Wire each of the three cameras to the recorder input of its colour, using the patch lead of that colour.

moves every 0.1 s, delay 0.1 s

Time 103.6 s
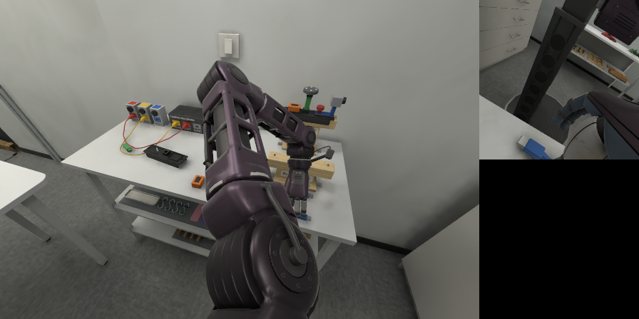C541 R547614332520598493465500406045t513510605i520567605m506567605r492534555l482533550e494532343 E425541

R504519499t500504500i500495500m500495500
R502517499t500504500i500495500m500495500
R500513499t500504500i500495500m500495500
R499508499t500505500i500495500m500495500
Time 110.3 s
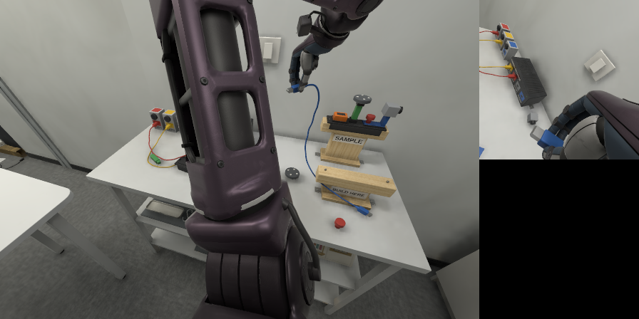C541 R537537367501600501476500597011t513525605i519549605m506549605r492536547l482535542e493486307 E425541

B573486499
B574486499
B575485499
B575485499
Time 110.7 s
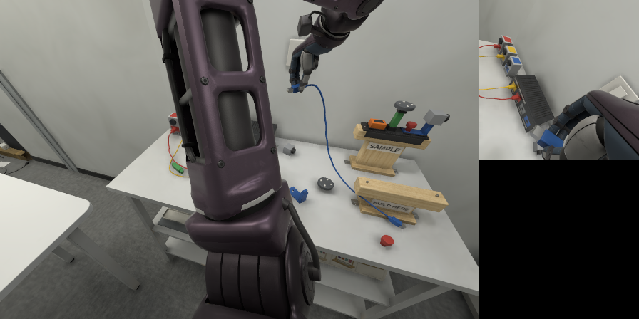C541 R537537367501600500476500597012t513525605i519549605m506549605r492536547l482535542e494486307 E425541

R500500499 B575485499
B572486499
B570486499
B567487499
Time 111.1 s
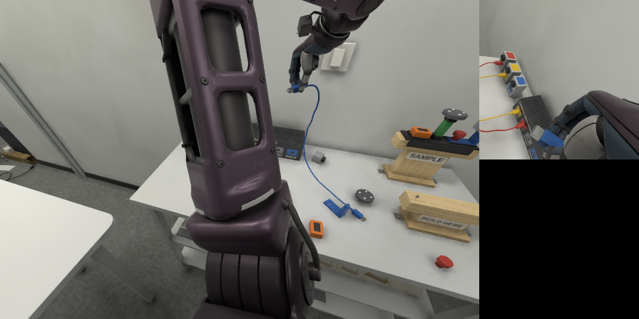C541 R537537367501600500476500597012t513525605i519549605m506549605r492536547l482535542e494486306 E425541

B564487499
B559488499
B556489499
B550491500
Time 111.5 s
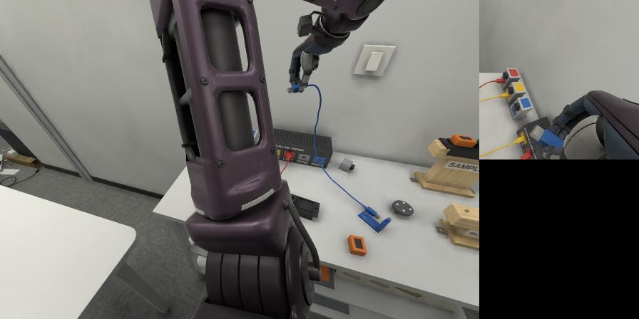C541 R537537367501600500476500597012t513525605i519549605m506549605r492536547l482535542e493486307 E425541

B544492500
B538492500
B531493499
B524495499
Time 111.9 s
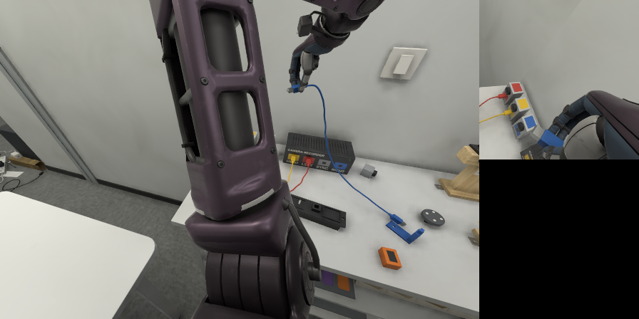C541 R537537367501600500476500597012t513525605i519549605m506549605r492536547l482535542e492486307 E425541

B517497499
B510498500
hold
hold
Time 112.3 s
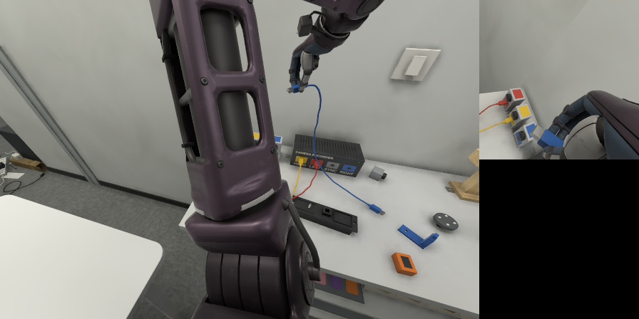C541 R537537366501600500476500597012t513525605i519549605m506549605r492536547l482535542e491486308 E425541

hold
Rt500515495i499493498
hold
hold
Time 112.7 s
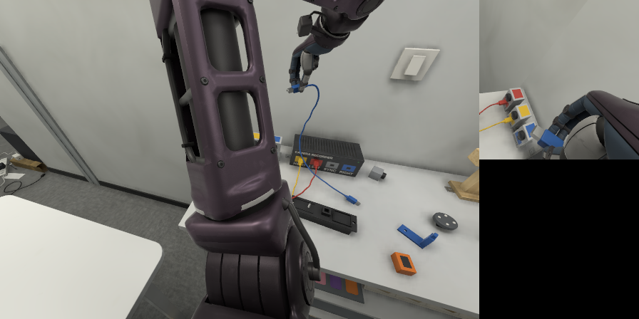C541 R537537367501600500476500597012t513525604i519549605m506549605r492536547l482535542e490486308 E425541

hold
hold
hold
R497503499500504502500
R495508499499510504500
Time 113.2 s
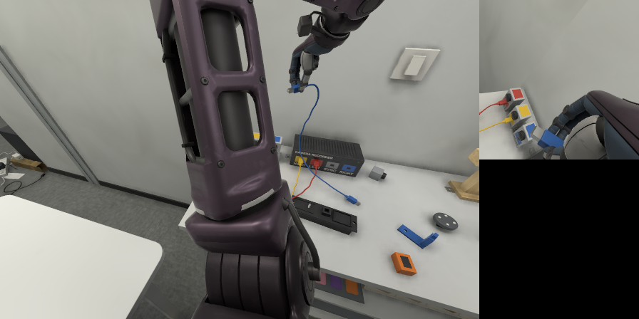C541 R537537367501600500476500597011t512525604i519549605m506549605r492536547l482535542e490486308 E425541

R491515499499519507500
R488523499499527510500
R486532502501532512500
R485540505502535512500
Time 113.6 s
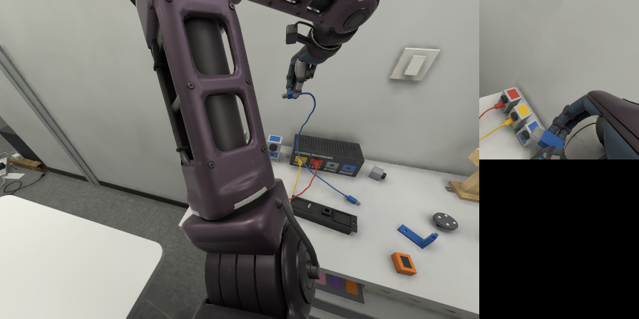C541 R534543367492600500497500600011t512525604i519549605m506549605r492536547l482535542e484489310 E425541

R484548511503536510500
R484554514503536508500
R485558516504537507500
R487558515505537507500e472537514
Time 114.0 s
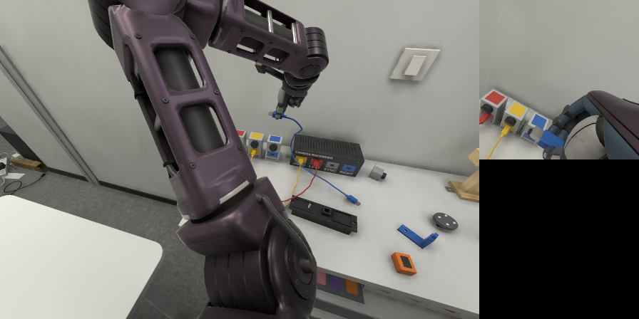C541 R528560371480597510543499590011t512525604i519549605m506549605r492536547l482535542e472499315 E425541

R491556512506537507500
R497553509507537506500
R505552505508537505500
R510551503509537504500e496531516
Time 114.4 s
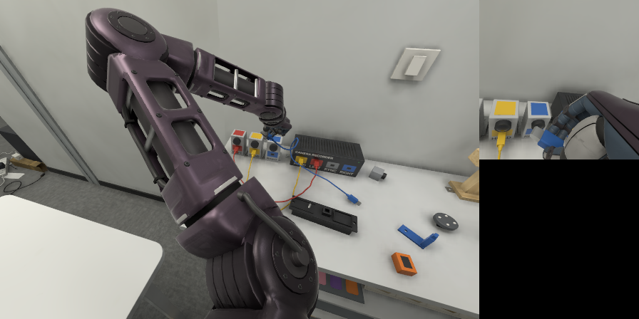C541 R525582377480594527581500559011t512525604i519549605m506549605r492536547l482535542e463513320 E425541

R512548502508534503500e503526517
R511547504507531502500t502515496e506527518
R508544508506522501500e507531518
R504541512504514500500e508531517
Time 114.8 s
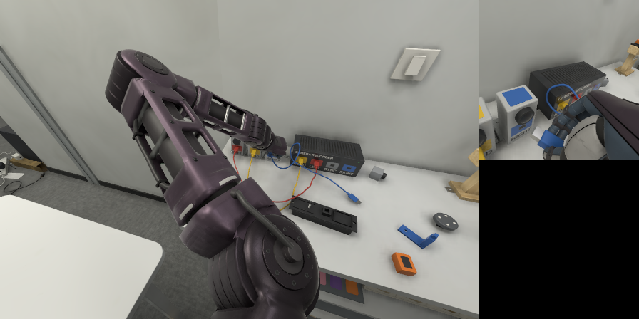C541 R529602379493590543599500516011t512525604i519549605m506549605r492536547l482535542e462525326 E425541

R502530512502506500500e507525513
R500520509
R500509504500500500500
R500503501
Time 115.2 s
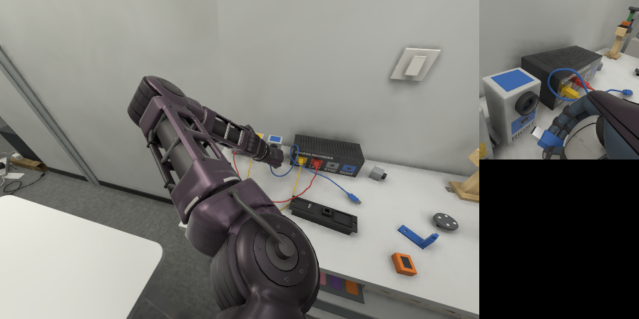C541 R530615383499588547600500503012t513525605i519549605m506549605r492536547l482535542e464535331 E425541

hold
hold
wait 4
R500498499
hold
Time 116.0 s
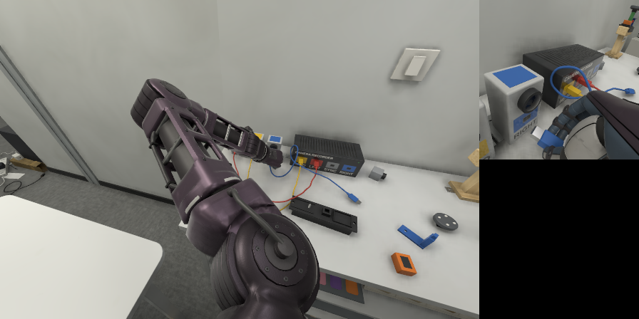C541 R530616384499588547600500503012t513525605i519549605m506549605r492536547l482535542e464536332 E425541

hold
hold
R504503503502500500500
R508505506503501499500
R510506509
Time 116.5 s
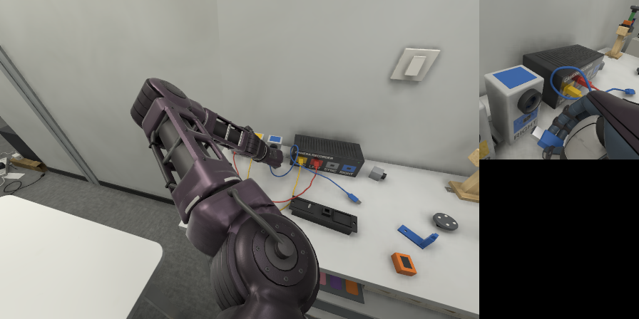C541 R531616384499588548600500503012t513525605i519549605m506549605r492536547l482535542e465537332 E425541

R508504509
R505502507
R503500505
R502500502
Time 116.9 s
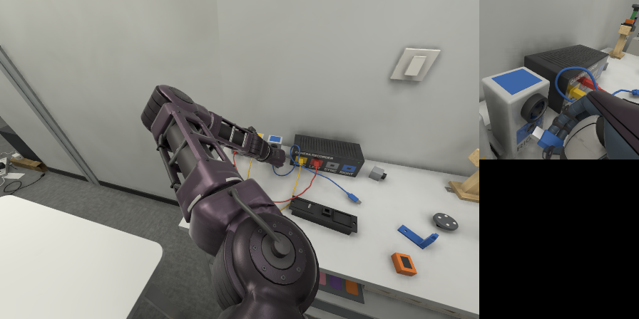C541 R534618388500587549600499502012t513525605i519549605m506549605r492536547l482535542e467540334 E425541

R502500501
R502500500499501500500
R502500500497503500500
R500499501493508501500
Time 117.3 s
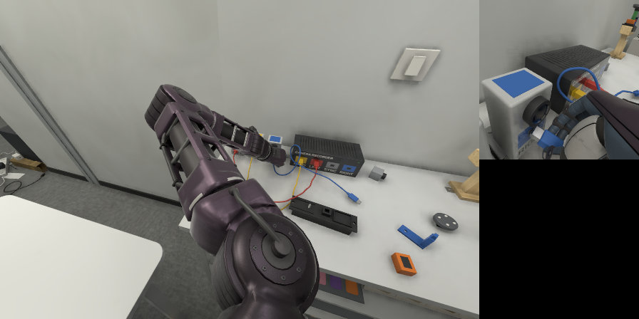C541 R535618389500587549600499502012t513525605i519549605m506549605r492536547l482535542e469539335 E425541

R498497503489514501500
R495494506484521502500
R494493507480525503500
R494494504485518504500t504516495i499494498m499493497
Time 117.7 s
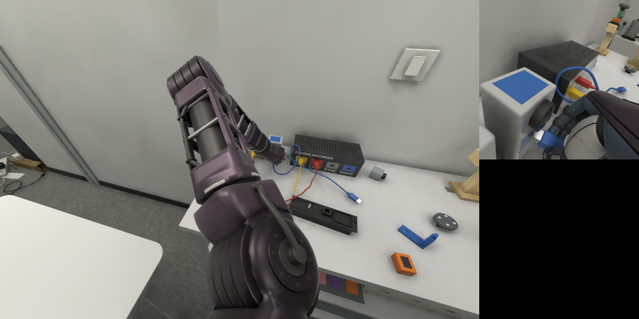C541 R535617390506593536599499485011t511525605i519548605m506549605r492536547l482535542e485527339 E425541

hold
hold
R499499500500500500500
hold
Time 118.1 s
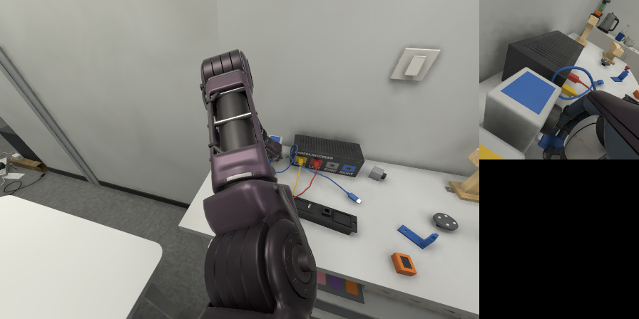C541 R533616390508597522595499470012t512525605i519549605m505549605r492536547l482535542e495526341 E425541

hold
hold
R500500501t504525490i498488495m500489495r500500501l500500501
R499501501500499500500t506536481i497482492m499483491
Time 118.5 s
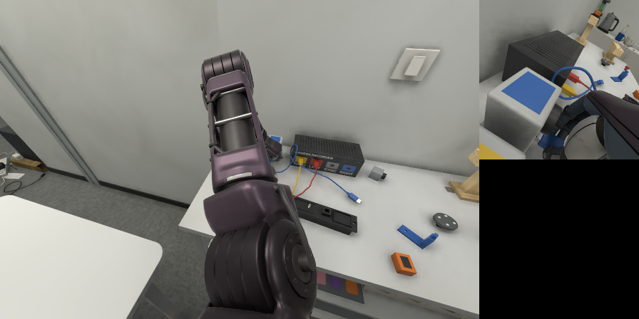C541 R533616391508597522595499470011t512525605i519549605m505549605r492536547l482535542e496526341 E425541

R500501502t506538479i497481491m499482490
R500500502501499500500i496480490m498481489
R500499503501500499500r500500499
R500500504501502499500
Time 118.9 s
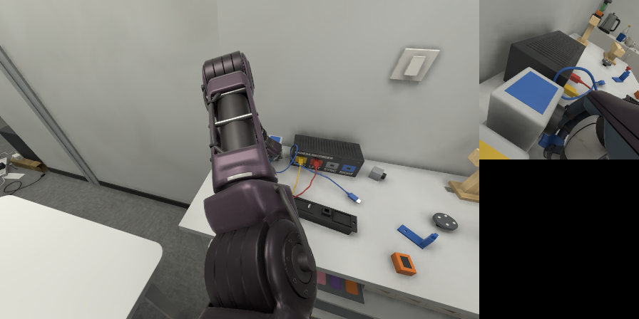C541 R533616391507597522596499471010t512527604i520549605m505549605r492536548l482535543e496527341 E425541

R500500506501503500500
R500500507502505500500
R499500508503505499500
R499500509503506499500t509537479m499480489l500500499
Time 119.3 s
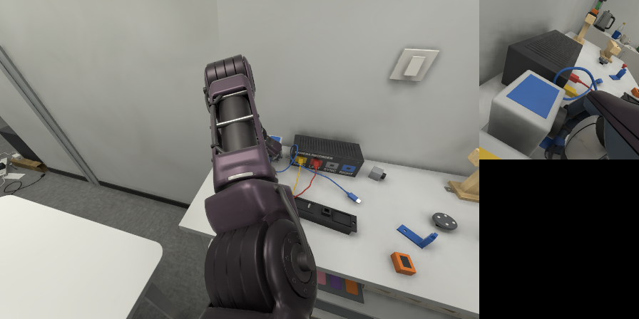C541 R533616393509597522594499465010t511527604i521548605m505549605r492536547l482535543e496528342 E425541

R500500509503506499500
R500500509502507500500
R500500509502506499500
R500500510503505499500t509537479i495481491m499480489
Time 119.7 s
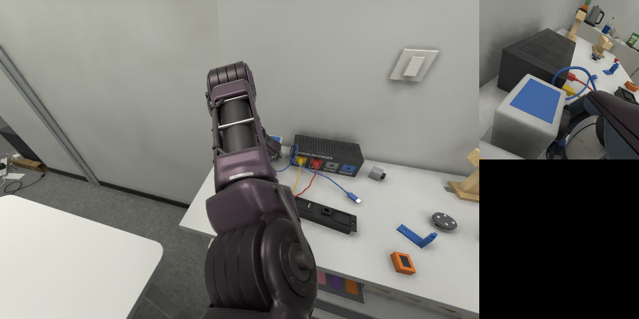C541 R534616395512597523590499457009t509527604i521548605m505550605r492536547l481535542e497531344 E425541

R500500510503503499500
hold
R500501509502501500500
hold
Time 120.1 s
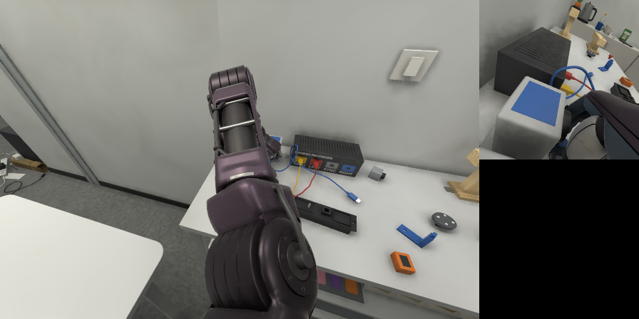C541 R534616395514596524588498453009t506528603i520548605m506551605r492536547l481535542e498533345 E425541

R500501509
hold
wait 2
R500501505500492500500
R499500502499486501500
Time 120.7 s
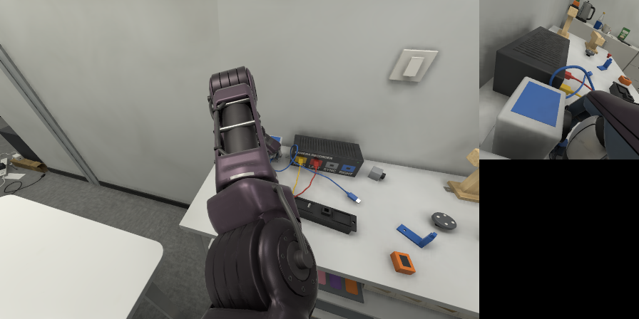C541 R534616395515596524588499452009t506528603i520548605m506551605r492536547l481535542e498533345 E425541

R499500499497483502500
R499500498497485502500
R499500498
R499500499t507537479m498481490
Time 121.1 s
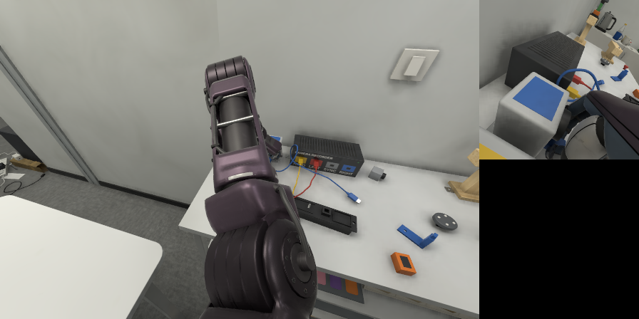C541 R533616393508597522595499469010t511527604i521549606m506549605r492536547l481535542e497529342 E425541

hold
R499500500500499500500
Rt505538479m498482490
hold
Rt501521492i498489496m499490496
Rt501500500i500499500m499500500
R499499499t500498500i500502500m500502500
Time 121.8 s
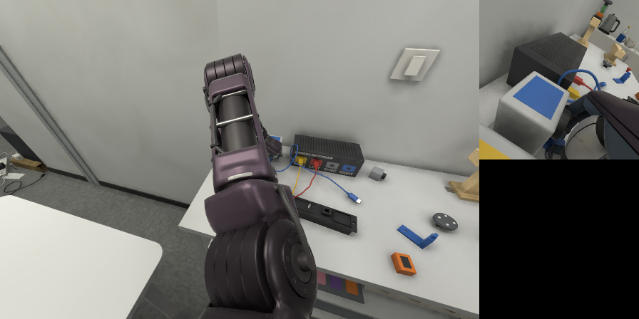C541 R533616393508597522596499470011t511526604i521549606m506550606r492536547l481535542e496528342 E425541

R499498499t500496500i500504500m500504500
R499496498501499500500t500491499i500510499m500510499r500500501l500500501
R499493496t501483500i500518499m500519499r500498505l501498504
R497489492502500499500t502487500i499516499m500515499r500499504l500499503
